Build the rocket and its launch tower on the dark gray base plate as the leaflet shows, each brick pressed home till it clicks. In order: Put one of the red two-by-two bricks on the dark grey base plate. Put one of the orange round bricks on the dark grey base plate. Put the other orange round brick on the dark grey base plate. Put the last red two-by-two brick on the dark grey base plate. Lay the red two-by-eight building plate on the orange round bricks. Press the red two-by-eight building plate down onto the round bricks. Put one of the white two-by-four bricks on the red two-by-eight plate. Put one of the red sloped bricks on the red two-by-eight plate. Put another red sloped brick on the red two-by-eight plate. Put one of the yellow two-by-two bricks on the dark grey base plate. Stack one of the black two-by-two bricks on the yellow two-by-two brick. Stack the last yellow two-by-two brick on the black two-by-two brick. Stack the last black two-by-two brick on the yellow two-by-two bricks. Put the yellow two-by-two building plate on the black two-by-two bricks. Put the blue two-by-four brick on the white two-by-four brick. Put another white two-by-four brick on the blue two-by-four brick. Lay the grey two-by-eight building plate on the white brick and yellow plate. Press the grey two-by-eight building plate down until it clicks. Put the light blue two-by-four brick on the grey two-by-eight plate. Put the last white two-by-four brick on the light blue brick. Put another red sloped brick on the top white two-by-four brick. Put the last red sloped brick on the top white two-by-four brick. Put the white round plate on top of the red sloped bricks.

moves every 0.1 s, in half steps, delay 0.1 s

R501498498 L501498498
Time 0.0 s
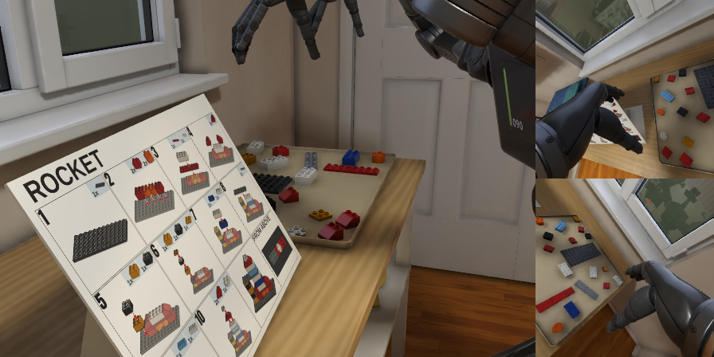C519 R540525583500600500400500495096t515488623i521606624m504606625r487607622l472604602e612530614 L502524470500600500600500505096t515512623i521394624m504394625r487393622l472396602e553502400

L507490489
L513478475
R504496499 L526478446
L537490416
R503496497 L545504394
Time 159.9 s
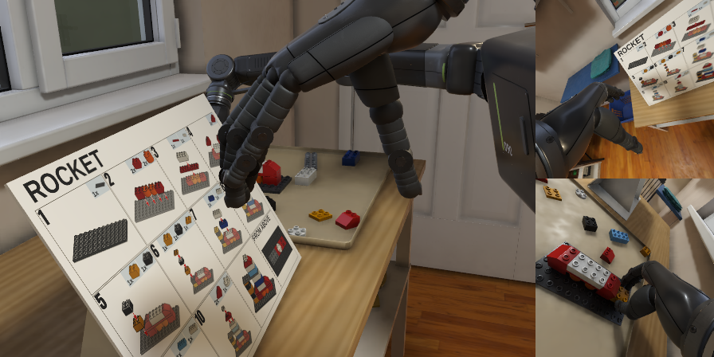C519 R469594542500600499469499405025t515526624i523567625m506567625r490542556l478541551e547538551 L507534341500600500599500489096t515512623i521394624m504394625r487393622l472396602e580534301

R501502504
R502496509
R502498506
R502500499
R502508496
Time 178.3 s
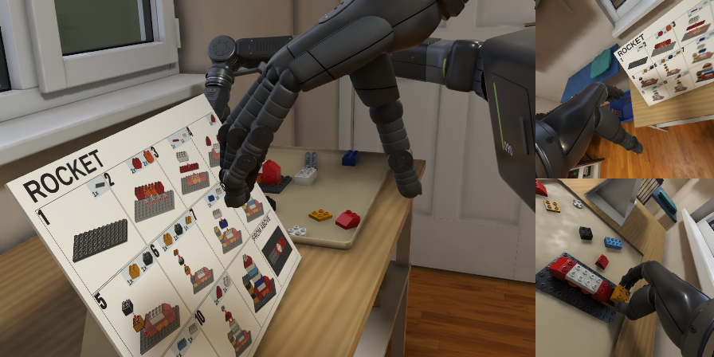C519 R469583543500600500468500405025t515525624i524566625m507565626r490543556l478542551e549532553 L507534341500600500599500489096t515512623i521394624m504394625r487393622l472396602e580534301

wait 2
R503498500
R501500502
R500506500500496500500
R497514500500490500500
R500516500500492500500
R501512502500498500500
R507502499
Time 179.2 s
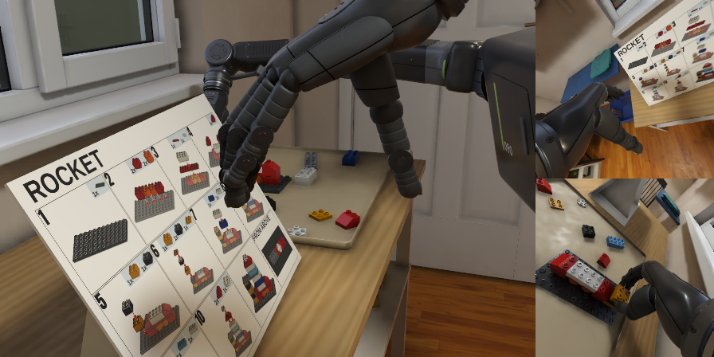C519 R469585543500600500472499404025t515525624i524566625m507565625r490543556l478542551e546534551 L507534341500600500599500489096t515512623i521394624m504394625r487393622l472396602e580534301

R512496498500502500500
R507498502
R498500507
R493500504
R492500499
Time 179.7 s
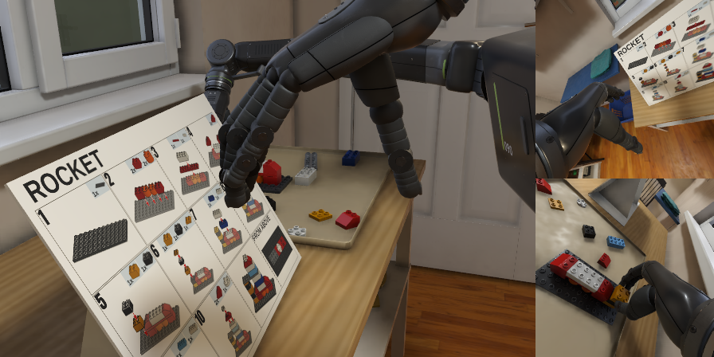C519 R469585543500600500471499404025t515525624i523566625m507565625r490543556l478542551e548534552 L507534341500600500599500489096t515512623i521394624m504394625r487393622l472396602e580534301

R500500494
R510502494
R512506498
R505514503e501500502
R501518504
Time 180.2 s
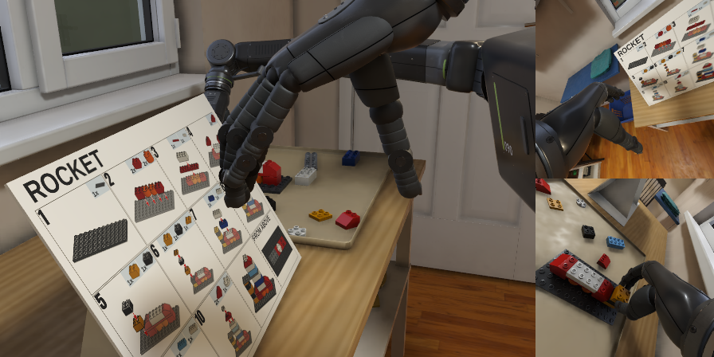C519 R469586542499600499471499404025t515525624i523566625m507565625r490543556l478542551e548534552 L507534341500600500599500489096t515512623i521394624m504394625r487393622l472396602e580534301

R503522503
R503520503
R504522505
R503512503
R501504504
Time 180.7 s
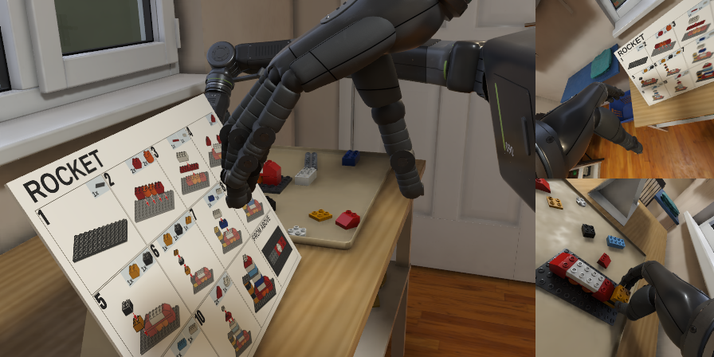C519 R469586542499600499471499404025t515525624i523566625m507565625r490543556l478542551e547534552 L507534340500600500599500489096t515512623i521394624m504394625r487393622l472396602e580534301

R501502504
R501502504
hold
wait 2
R503502503t501518495i499492498m499491497
R503500503t500499500i500499500m500499500
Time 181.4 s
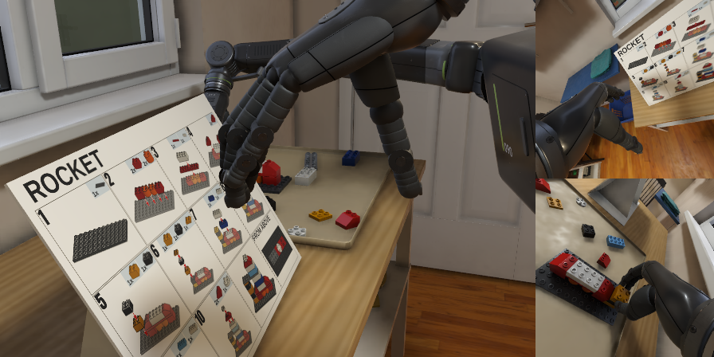C519 R469586542499600499471499404025t515525624i523566625m507565625r490543556l478542551e547534552 L507534341500600500599500489096t515512623i521394624m504394625r487393622l472396602e580534301

Ri500501500m500501500
R504498502t500499500i500502500m500501500
Rt500499500i500502500m500502500
R503492500t500498500i500503500m500502500
R503474500t500493500i500508500m500509500r500498504l500499503
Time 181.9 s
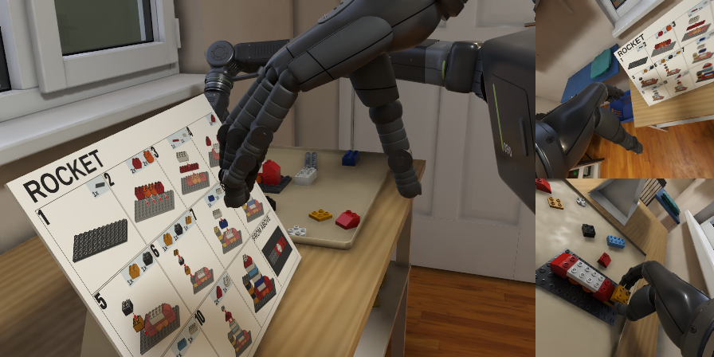C519 R469586543500600500471500404031t515522624i524569625m507568626r490543556l478542551e547533552 L507534341500600500599500489096t515512623i521394624m504394625r487393622l472396602e580534301

R505454493500496500500t500495500i500507500
R520448470500486500500t500497500i500504500m499506500r500498507l501498506
R536456441500474500500r500500504l500499503
R551480418500462500500t500501500r500500504l500500503e523480518
R558500404500454500500r500500502l500500502
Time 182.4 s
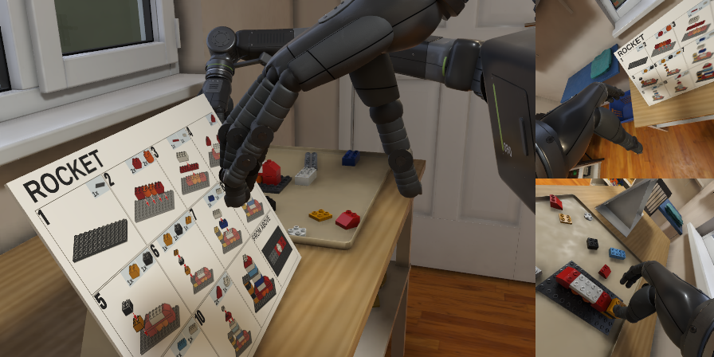C519 R473577536500600500481500402044t515517624i524576625m506576626r490541562l478540556e550530553 L507533341500600500599500489096t515512623i521394624m504394625r487393622l472396602e580534301

R561516402500448500500r500500502
R562520400500444500500r500500502
R561518402499444498500l501500501e491504492
R560516400499448498500r500499501e487500488
R556516405499456498500e486498486
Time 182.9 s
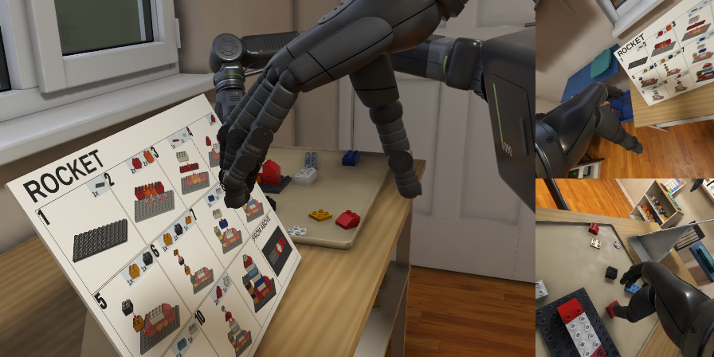C519 R487581512499600500524500403043t515518624i524576625m506576626r490541565l478540559e552529555 L507534341500600500599500489096t515512623i521394624m504394625r487393622l472396602e580534301

R551518418500464500500l500499501
R537524445500476500500
R521528469499486498500
R509522489
R503514497
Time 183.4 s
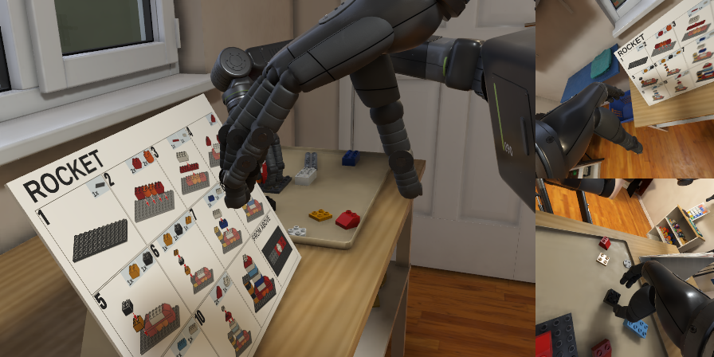C519 R495587497500600500545500411043t515518624i524576625m506576626r490540566l478539560e549530552 L507534341500600500599500489096t515512623i521394624m504394625r487393622l472396602e580534301

R501502502498500501500
hold
hold
hold
R500506500
R500516500
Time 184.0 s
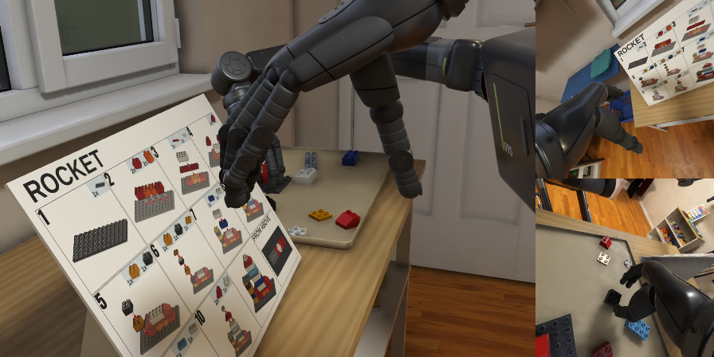C519 R495588497500600500546500411043t515518624i524576625m506576626r490540566l478539560e548531552 L507534341500600500599500489096t515512623i521394624m504394625r487393622l472396602e580534301

R500526500500502500500
R500532500
R500532500
R501530502t500503500i500497500m500497500e495508497
R501522502t500505500i500495500m500494500
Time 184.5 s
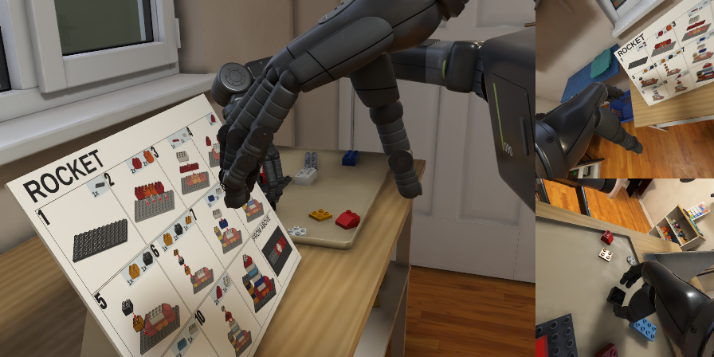C519 R495594497500600500545500411043t515518624i524576625m506576626r490540566l478539560e548534552 L507534341500600500599500489096t515512623i521394624m504394625r487393622l472396602e580534301

R503514500i500495500
Rt500504500i500495500m500494500
R503502500t500504500i500495500m500494500
R501500502t500504500i500495500m500494500
Rt500499500i500494500m500499500
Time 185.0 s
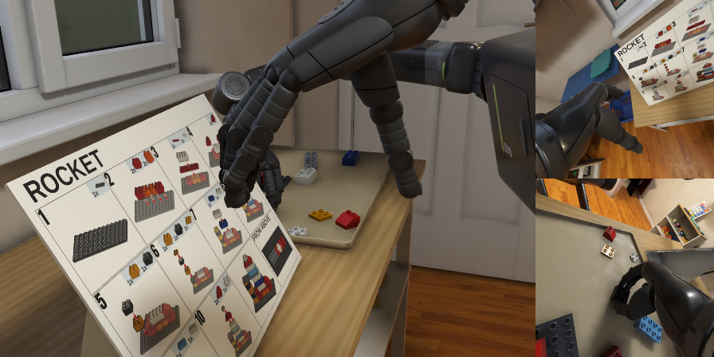C519 R495597497500600500545500411030t515523624i524568626m506568626r490540566l478539560e547534552 L507534341500600500599500489096t515512623i521394624m504394625r487393622l472396602e580534301

R501500502t501512497i499494498m500494497r500500499l501500499
R501498502t502525492i498489496m499489495r500500497l501500497
R501482504500502500500t504536487i498486495m499484493
R496460511500506500500t503534488i498485495r500500497l501500497
R480446538500516500500i498484495r500500497l501501497
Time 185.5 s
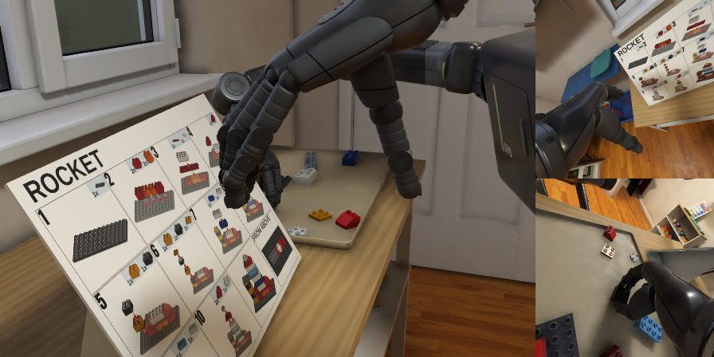C519 R495597497500600500545500410026t515525624i523566625m506566625r490540563l479539557e547534552 L507534341500600500599500489096t515512623i521394624m504394625r487393622l472396602e580534301

R465448567500528500500
R453452590500538500500t503533487r500500497l500500498e516484513
R451456594500546500500l500500498e516482513
R448456596500552500500r500501497l500500498e513482510
R449458595500554500500e512486508
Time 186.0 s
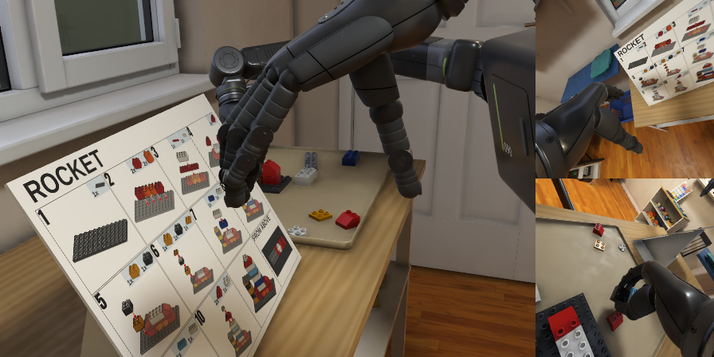C519 R487585512500600500522500403025t515526624i523566625m506566625r490540559l479540554e551530555 L507534341500600500599500489096t515512623i521394624m504394625r487393622l472396602e580534301

R448456596501554502500
R448456596501552502500i498483494r499501499l500501499
R450462592501546502500
R455472583501536502500
R467498560501526502500r500501499l500501499
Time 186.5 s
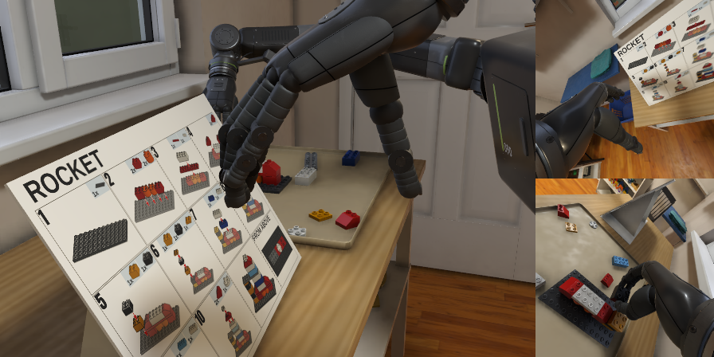C519 R474576534500600499480499402025t515526624i523566625m506566625r490541557l479541552e552528555 L507534341500600500599500489096t515512623i521394624m504394625r487393622l472396602e580534301

R480518535500516500500
R492524515
R498514504
R501506502501500502500
R503504500
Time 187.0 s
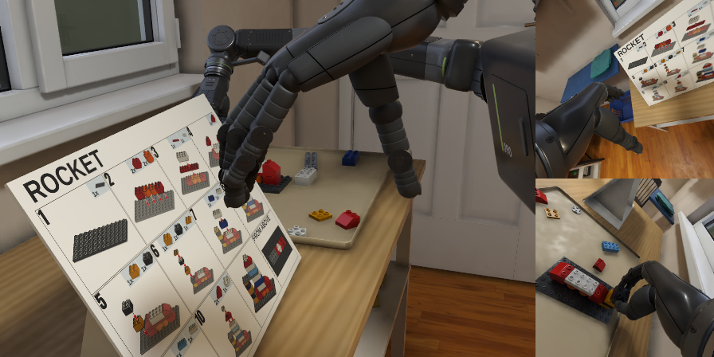C519 R469578543500600499468499405025t515526624i523566625m506566625r490542556l478542551e548530552 L507534341500600500599500489096t515512623i521394624m504394625r487393622l472396602e580534301

hold
hold
hold
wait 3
R500506500
R497512500499498498500
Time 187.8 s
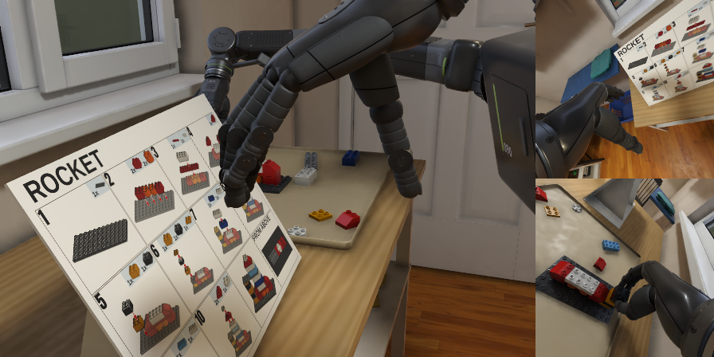C519 R469579543500600500468500405025t515526624i523566625m506566625r490542556l478542551e549530553 L507534341500600500599500489096t515512623i521394624m504394625r487393622l472396602e580534301

R497516500
R500510500500498500500
R506500498e505492503
R509496498
R507496502
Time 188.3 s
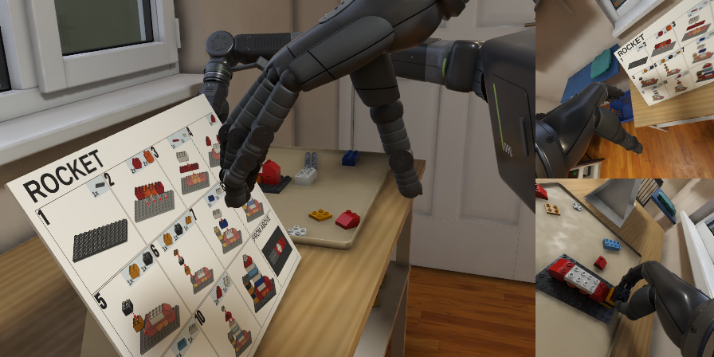C519 R469581543500600499468499405025t515526624i523566625m506566625r490542556l478542551e547531552 L507534341500600500599500489096t515512623i521394624m504394625r487393622l472396602e580534301

R498498507
R493498504
R490498498
R502498493
R512500495
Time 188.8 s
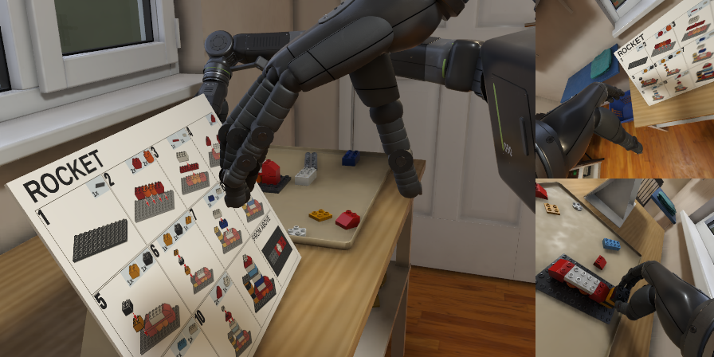C519 R468581543500600500469500405025t515526624i523566625m506566625r490542556l478542551e546531550 L507534341500600500599500489096t515512623i521394624m504394625r487393622l472396602e580534301

R513506500
R505512503
R500518503
R500522503
R503524503
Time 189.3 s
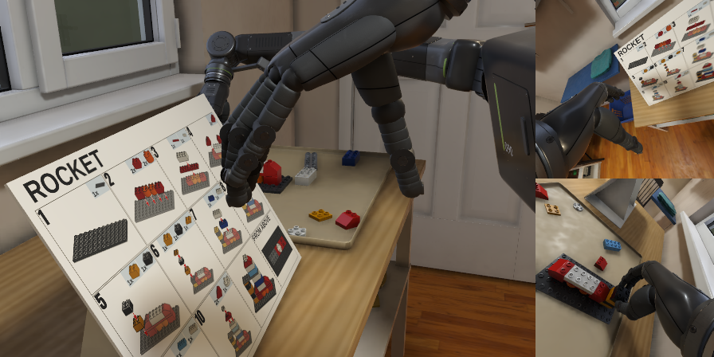C519 R469581542500600499469499405025t515526624i523566625m506566625r490542556l478542551e548531552 L507533341500600500599500489096t515512623i521394624m504394625r487393622l472396602e580534301

R503520503
R501510504
R500502506
R498500504
R500500503
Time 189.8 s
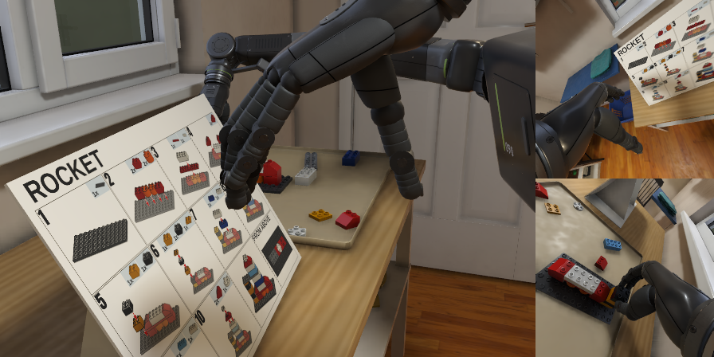C519 R469582542500600499469499405025t515526624i523566625m506566625r490542556l478542551e547532552 L507534340500600500599500489096t515512623i521394624m504394625r487393622l472396602e580534301

hold
hold
hold
Rt501517496i499492498m500492498
R503498503t501500500i500499500m500499500
Rt500499500i500501500m500501500
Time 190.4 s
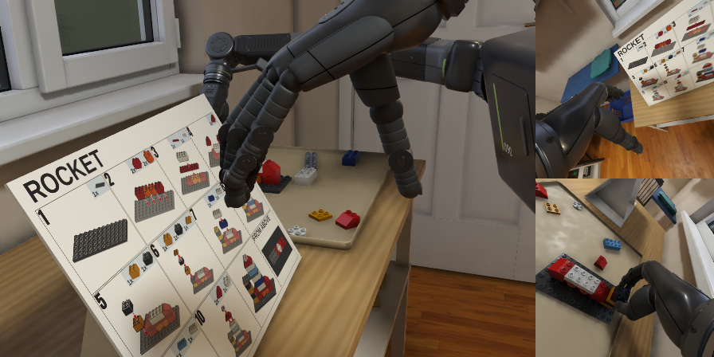C519 R468581543500600500469500405026t515525624i523566625m506566625r490542556l478542551e547531552 L507534341500600500599500489096t515512623i521394624m504394625r487393622l472396602e580534301

R501498502t500499500i500501500m500501500
R502496499t500499500i500502500m500502500
R502492499t500498500i500503500m500503500
R503476500t500493500i500508500m500508500r500500503l500499503
R503460500t500494500i500506500r500499504
R503464500t500497500r500497505l501498506
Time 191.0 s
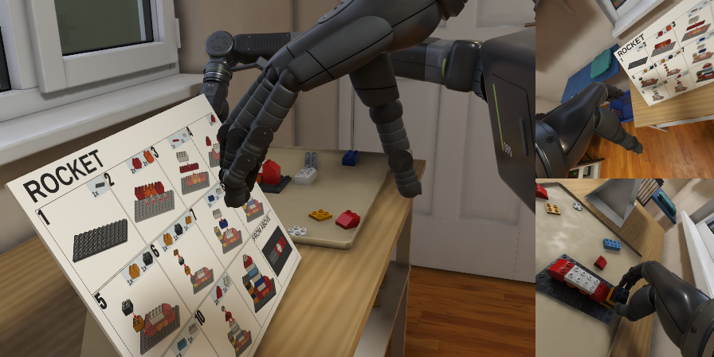C519 R469580543500600500469500405036t515520624i523572625m506571626r490542557l478541552e547531551 L507534341500600500599500489096t515512623i521394624m504394625r487393622l472396602e580534301

Rr500499505
Rr500500504l500500503
Rr500501503l500500502
Rr500500502l500500502
Rr500500502
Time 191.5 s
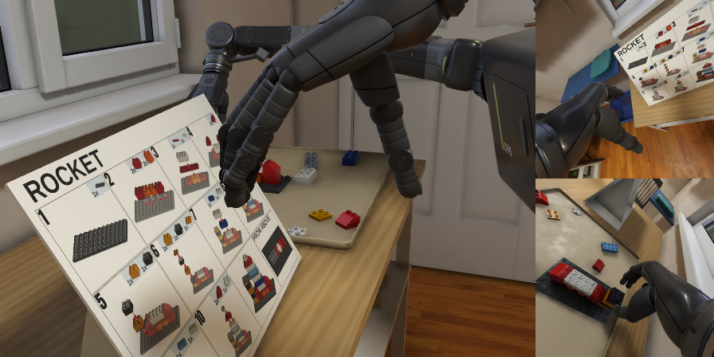C519 R469576543500600500469500405043t515517624i523575625m506576626r490541564l478540558e547529551 L507534341500600500599500489096t515512623i521394624m504394625r487393622l472396602e580534301

hold
R502498499
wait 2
Ri500502500m500499499
Rt500493501i499510501m499490495
Rt500483501i496520501m499477480
Rt500475500i494522500m500471462
